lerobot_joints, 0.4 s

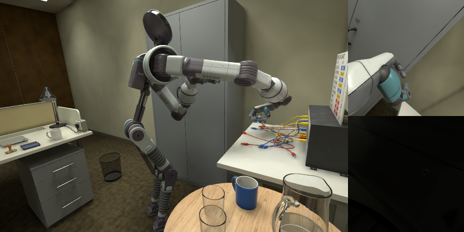R joints 100 42 -109 56 125 -115 -93, 610 -443 891, -62 -35 -70, -51 86 3, 1, tips 24 43 133, 27 72 135, 9 55 78. L joints 51 -3 -65 132 -54 -115 120, 534 -140 1159, 85 -40 -33, -42 -91 0, 7, tips 24 -39 133, 27 -78 135, 9 -54 93. Torso joints 493. Base. Camera -336 -1244 1251, 38 89 -24, 91 -40 -7
{"right_j1.pos": 100.4, "right_j2.pos": 42.4, "right_j3.pos": -108.8, "right_j4.pos": 55.5, "right_j5.pos": 125.1, "right_j6.pos": -114.8, "right_j7.pos": -93.3, "right_grip.pos": 0, "right_thumb_x.pos": 23.6, "right_thumb_y.pos": 43.0, "right_thumb_z.pos": 133.0, "right_index_x.pos": 26.9, "right_index_y.pos": 72.4, "right_index_z.pos": 135.2, "right_middle_x.pos": 9.0, "right_middle_y.pos": 55.5, "right_middle_z.pos": 78.3, "left_j1.pos": 50.8, "left_j2.pos": -3.3, "left_j3.pos": -65.5, "left_j4.pos": 131.7, "left_j5.pos": -53.9, "left_j6.pos": -115.1, "left_j7.pos": 119.8, "left_grip.pos": 6, "left_thumb_x.pos": 23.9, "left_thumb_y.pos": -38.8, "left_thumb_z.pos": 133.1, "left_index_x.pos": 26.5, "left_index_y.pos": -78.1, "left_index_z.pos": 135.4, "left_middle_x.pos": 8.9, "left_middle_y.pos": -54.1, "left_middle_z.pos": 92.6, "t1.pos": 493.0, "forward.pos": 0.0, "left.pos": 0.0, "turn_left.pos": 0.0}

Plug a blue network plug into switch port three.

{"right_j1.pos": 106.6, "right_j2.pos": 37.9, "right_j3.pos": -121.4, "right_j4.pos": 59.9, "right_j5.pos": 112.6, "right_j6.pos": -114.7, "right_j7.pos": -113.9, "right_grip.pos": 0, "right_thumb_x.pos": 27.0, "right_thumb_y.pos": 61.6, "right_thumb_z.pos": 122.7, "right_index_x.pos": 30.8, "right_index_y.pos": 55.3, "right_index_z.pos": 125.1, "right_middle_x.pos": 9.0, "right_middle_y.pos": 55.5, "right_middle_z.pos": 78.2, "left_j1.pos": 50.6, "left_j2.pos": -3.3, "left_j3.pos": -65.5, "left_j4.pos": 131.8, "left_j5.pos": -53.8, "left_j6.pos": -115.0, "left_j7.pos": 119.8, "left_grip.pos": 6, "left_thumb_x.pos": 24.0, "left_thumb_y.pos": -38.7, "left_thumb_z.pos": 133.1, "left_index_x.pos": 26.6, "left_index_y.pos": -78.2, "left_index_z.pos": 135.4, "left_middle_x.pos": 8.9, "left_middle_y.pos": -54.0, "left_middle_z.pos": 92.6, "t1.pos": 493.5, "forward.pos": -0.1, "left.pos": 0.0, "turn_left.pos": 0.0}
